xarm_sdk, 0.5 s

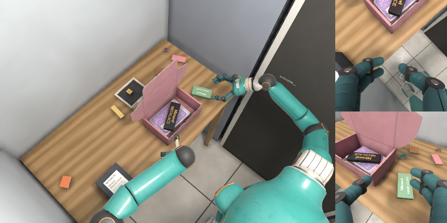R 508 -392 949, 72 45 -53, 58 -81 9, 71, tips 0 -45 145, 12 43 146, -12 43 146. L 407 -2 987, 28 -16 -95, -67 -74 -7, 26, tips 0 22 145, 12 -21 146, -12 -21 146. Base. Camera 199 283 2023, 31 -35 -88, -71 -70 3
right.set_servo_cartesian([507.9, -391.8, 949.0, 170.7, -57.7, 43.3])
right.set_gripper_position(480)
right.move_thumb(0.0, -45.1, 145.3)
right.move_index(11.5, 43.2, 146.4)
right.move_middle(-11.5, 43.2, 146.4)
left.set_servo_cartesian([406.8, -2.2, 987.0, -175.7, -18.5, -43.7])
left.set_gripper_position(175)
left.move_thumb(0.0, 22.1, 145.5)
left.move_index(11.5, -21.0, 146.3)
left.move_middle(-11.5, -21.0, 146.4)
base.move(0.0, 0.0, 0.0)

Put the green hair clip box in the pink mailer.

right.set_servo_cartesian([559.9, -422.7, 873.8, 169.9, -44.8, 41.4])
right.set_gripper_position(476)
right.move_thumb(0.0, -45.3, 145.1)
right.move_index(11.5, 43.5, 146.4)
right.move_middle(-11.5, 43.5, 146.4)
left.set_servo_cartesian([406.9, -2.1, 986.9, -175.7, -18.5, -43.7])
left.set_gripper_position(179)
left.move_thumb(0.0, 23.0, 145.5)
left.move_index(11.5, -20.6, 146.1)
left.move_middle(-11.5, -21.4, 146.5)
base.move(0.1, 0.0, 0.0)
